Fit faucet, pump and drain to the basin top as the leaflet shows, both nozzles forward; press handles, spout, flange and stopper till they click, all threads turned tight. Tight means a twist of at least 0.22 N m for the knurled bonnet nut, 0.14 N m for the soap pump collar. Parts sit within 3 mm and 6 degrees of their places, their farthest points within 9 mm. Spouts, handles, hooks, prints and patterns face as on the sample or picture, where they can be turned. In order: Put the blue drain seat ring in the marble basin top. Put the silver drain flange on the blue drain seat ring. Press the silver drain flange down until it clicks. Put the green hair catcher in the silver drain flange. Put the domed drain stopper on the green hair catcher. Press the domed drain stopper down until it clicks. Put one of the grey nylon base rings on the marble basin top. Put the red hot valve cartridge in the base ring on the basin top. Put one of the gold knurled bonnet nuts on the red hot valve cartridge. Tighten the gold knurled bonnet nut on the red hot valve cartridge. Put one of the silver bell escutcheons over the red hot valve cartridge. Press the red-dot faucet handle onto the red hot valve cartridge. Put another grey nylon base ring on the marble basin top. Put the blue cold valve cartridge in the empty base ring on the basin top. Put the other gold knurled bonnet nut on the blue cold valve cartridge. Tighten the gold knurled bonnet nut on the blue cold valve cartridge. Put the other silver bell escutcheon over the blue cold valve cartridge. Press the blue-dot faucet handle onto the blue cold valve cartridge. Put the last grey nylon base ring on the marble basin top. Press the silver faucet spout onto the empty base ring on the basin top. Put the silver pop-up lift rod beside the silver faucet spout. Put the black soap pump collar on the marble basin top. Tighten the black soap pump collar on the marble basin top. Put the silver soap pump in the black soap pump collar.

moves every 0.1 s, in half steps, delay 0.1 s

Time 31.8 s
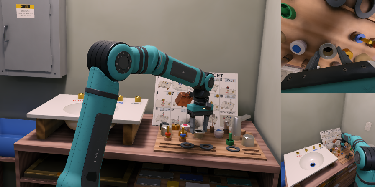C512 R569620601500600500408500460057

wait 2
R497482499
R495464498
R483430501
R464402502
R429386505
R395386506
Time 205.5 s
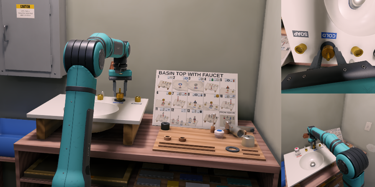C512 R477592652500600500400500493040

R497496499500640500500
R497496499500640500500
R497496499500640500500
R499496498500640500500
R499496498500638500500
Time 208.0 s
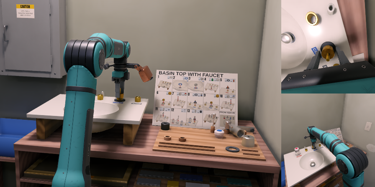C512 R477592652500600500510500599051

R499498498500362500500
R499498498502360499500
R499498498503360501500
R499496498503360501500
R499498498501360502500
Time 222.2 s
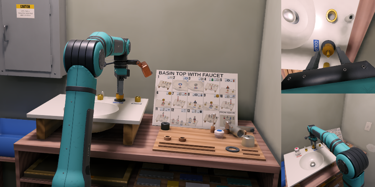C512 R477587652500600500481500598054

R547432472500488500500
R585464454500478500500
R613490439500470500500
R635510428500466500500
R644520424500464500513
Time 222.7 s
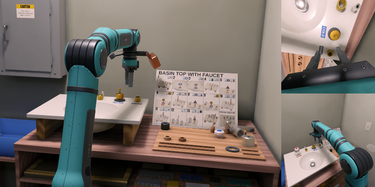C512 R494578643499600500467500594054

R645524421500464500500
R646526423500462500500
R646528423499462498500
R645526421501462497500
R645526421501462497500
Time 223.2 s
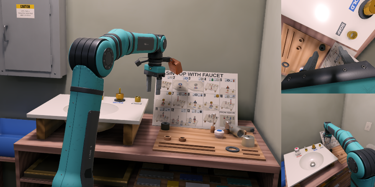C512 R524584628499600499443500582067

R645526421501464497500
R645526421499464498500
R643528422499464498500
R643526422500462500500
R644526424502462499500
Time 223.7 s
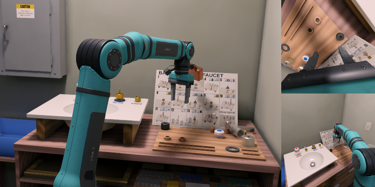C512 R551589614499600499425500566067

R646526423500462500500
R646526423499462498500
R645526421499462498500
R643526422501462497500
R643526422501464497500
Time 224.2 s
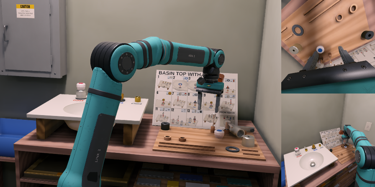C512 R581595598499600499410499544067

R643526422499464498500
R640532425499464498500
R634536430499466498500
R609546440499472498500
R584550453499478498500
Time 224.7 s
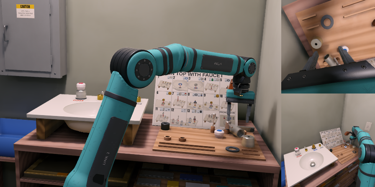C512 R612603582500600500402500518067

R551546471
R526536485
R508520493500498500500
R500510496
hold
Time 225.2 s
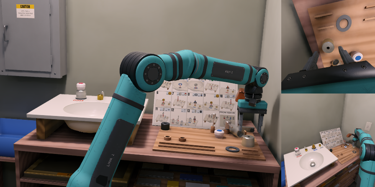C512 R619610579500600499401500512067

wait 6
R497496499
hold
hold
R497508499
R497522497
R497540497
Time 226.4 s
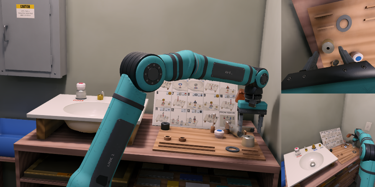C512 R619611579500600499401500512067

R498550496
R499544498
R499532498
R497516499
hold
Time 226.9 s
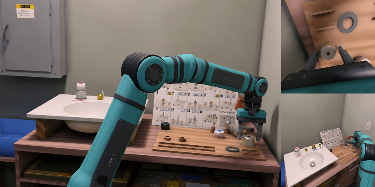C512 R619620579500600499401500512067

hold
R499496498502500499478
R499496498
hold
R497496499500500500493
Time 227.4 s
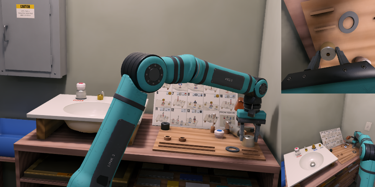C512 R619621579500600500401500512049

hold
hold
R499482498500500500504
R496466500
R478438509
R453420522
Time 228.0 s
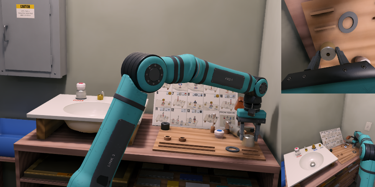C512 R618619579500600500401500512049

R417412540
R388418554
R369432565
R359444568
R358450571
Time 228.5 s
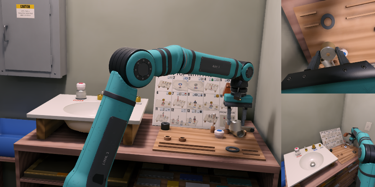C512 R603604587500600499401500512049

R356452572
R356454572
R356454572
R355456572
R355454572
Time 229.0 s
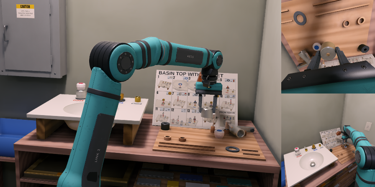C512 R574595602500600499401500512049

R355454572
R356454572
R356454572
R356456572
R355454572
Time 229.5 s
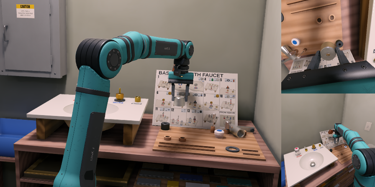C512 R545587617500600499401500512049

R354454571
R355454572
R355454572
R355454572
R355454572
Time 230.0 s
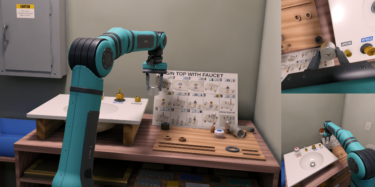C512 R516578631500600500401500512049

R356458572
R358464571
R371480566
R389502556
R423530538500500500500
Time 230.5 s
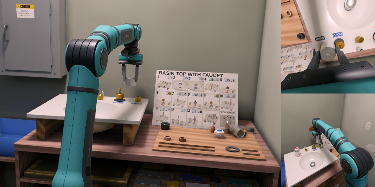C512 R487571646500600500401500512049

R455554523
R480556508
R494544500
R499522498
hold
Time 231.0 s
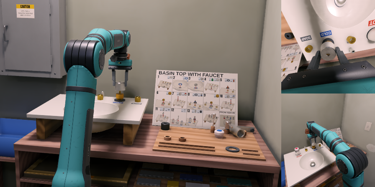C512 R477580652500600500401500512049

hold
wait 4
R499498498
hold
hold
hold
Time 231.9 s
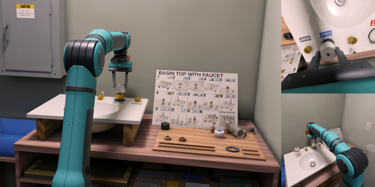C512 R477581652500600500401500512049

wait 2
R499498498
R499502498
R499506498
R499510498
R499510498
R499510498
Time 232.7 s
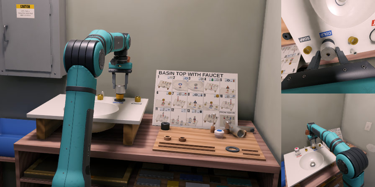C512 R477583652500600500401500512049

R499510498
R499510498
R499510498
R499510498
R499510498
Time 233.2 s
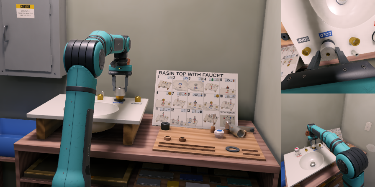C512 R477586652500600500401500512049

R499510498
R499512498
R499512498
R498510496
R499510498
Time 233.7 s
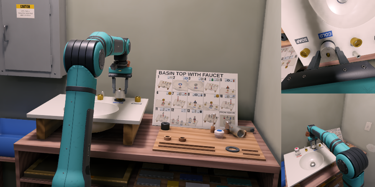C512 R477589652500600500401500512049

R499510498
R499510498
R499508498
hold
hold
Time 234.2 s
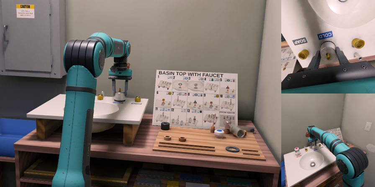C512 R477591652500600500401500512049

hold
R499498498500500500515
hold
hold
hold
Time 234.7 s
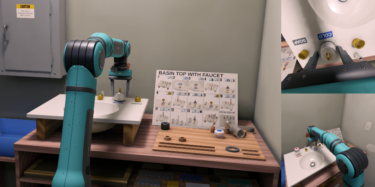C512 R477592652500600500401500512064

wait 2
R498484496
R499468498
R499438498
R505420496
R526422485501502502500
R556440473501506502500
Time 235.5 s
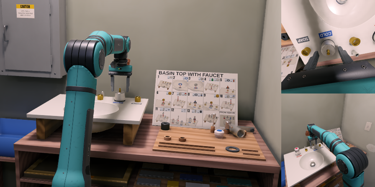C512 R478582652500600500401500512064

R589472459500510500500
R611496450500512500500
R624516443500512500500
R627522441500514500497
R627526440499514498500
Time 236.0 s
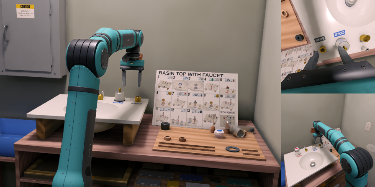C512 R497579643499600500402499519064

R627526441501514497500
R627526441501512497500
R627526441499512498500
R627526441499512498500
R625528442499514498500
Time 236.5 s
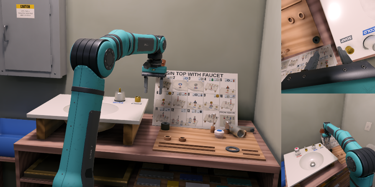C512 R523585632499600500404499528061

R627528441499514498500
R627526441499514498500
R627526441500514500500
R625526442500512500500
R625526442499512498500
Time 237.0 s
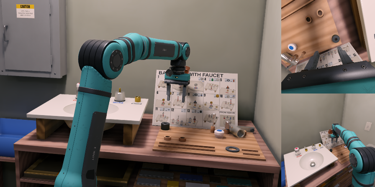C512 R550591620499600500407499537061

R625528442499512498500
R625528442499514498500
R625532442501514497500
R622540444501512497500
R616550446499512498500
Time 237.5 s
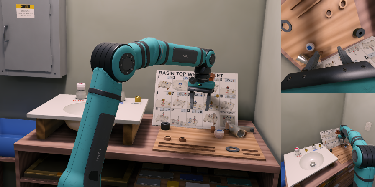C512 R573597610499600500411499545061

R596558454499510498500
R574564465500508500500
R543556478
R521542487
R507524495
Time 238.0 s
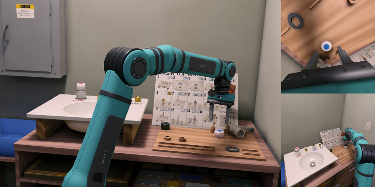C512 R593610601499600500414499551061

R501508497499500498500
R499500498
hold
hold
hold
